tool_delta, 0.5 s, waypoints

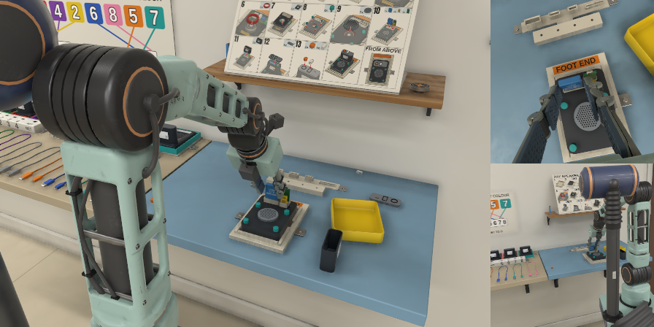R 52 493 788, 23 84 49, 90 0 -43, 38. Base. Camera 578, 0 48 88, 100 1 0

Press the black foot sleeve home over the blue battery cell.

R513516464500493499500 B500500500
